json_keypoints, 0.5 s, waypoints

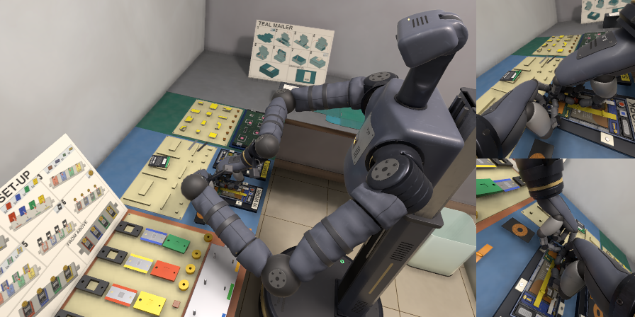R 482 63 19, 1 0 -100, 100 6 1, 2, tips 17 34 107, 18 59 108, 7 44 74, -10 40 66, -22 39 60. L 523 83 8, -33 -32 -89, -62 78 -5, 0, tips 17 -41 104, 22 -50 106, 7 -44 62, -10 -43 56, -22 -42 51. Base. Camera 330 800 790, 13 -75 -65, -96 -25 10
{"right": {"points": [480.8, 63.3, 139.3, 471.1, 62.8, 19.1, 493.2, 64.1, 19.4], "thumb": [17.4, 34.3, 106.9], "index": [18.2, 58.7, 108.4], "middle": [6.5, 44.0, 74.4], "ring": [-9.7, 40.3, 66.0], "little": [-21.7, 38.6, 59.7]}, "left": {"points": [561.6, 121.6, 114.7, 516.4, 91.1, 7.3, 528.8, 75.5, 8.4], "thumb": [17.1, -40.7, 104.0], "index": [22.3, -50.3, 105.9], "middle": [6.7, -44.4, 62.2], "ring": [-9.9, -42.9, 55.8], "little": [-22.0, -41.9, 50.8]}, "base": [0.0, 0.0, 0.000]}

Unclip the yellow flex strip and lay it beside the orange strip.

{"right": {"points": [479.7, 63.9, 134.7, 470.1, 63.5, 14.6, 492.1, 64.8, 14.8], "thumb": [17.5, 34.2, 106.8], "index": [18.1, 58.9, 108.4], "middle": [6.5, 43.9, 74.4], "ring": [-9.7, 39.8, 65.7], "little": [-21.5, 38.6, 59.7]}, "left": {"points": [560.6, 121.0, 114.5, 515.2, 90.6, 7.2, 527.7, 75.0, 8.2], "thumb": [19.5, -54.2, 95.7], "index": [23.3, -38.4, 96.9], "middle": [6.7, -43.9, 66.4], "ring": [-9.8, -41.2, 59.3], "little": [-21.2, -40.3, 54.2]}}
